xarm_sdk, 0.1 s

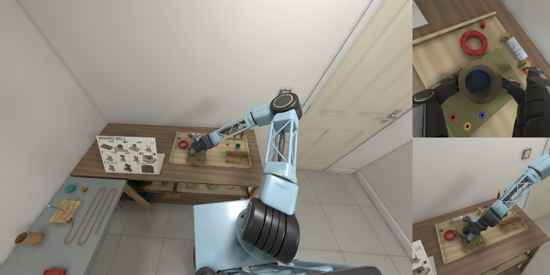R 692 216 83, 49 30 -82, 69 -70 16, 82, tips 0 -57 176, 30 106 172, 0 49 178, -30 106 172. Camera 17 195 996, 64 -7 -76, -10 -99 0
arm.set_servo_cartesian([691.5, 215.6, 83.0, 169.2, -33.3, 50.5])
arm.set_gripper_position(457)
arm.move_thumb(0.0, -56.5, 175.8)
arm.move_index(30.3, 105.9, 171.7)
arm.move_middle(0.0, 48.6, 177.7)
arm.move_ring(-30.3, 105.9, 171.7)

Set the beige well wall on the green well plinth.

arm.set_servo_cartesian([693.3, 217.0, 81.3, 169.1, -33.3, 50.6])
arm.set_gripper_position(375)
arm.move_thumb(0.0, -41.0, 174.9)
arm.move_index(30.3, 107.4, 170.8)
arm.move_middle(0.0, 26.6, 174.7)
arm.move_ring(-30.3, 107.4, 170.8)
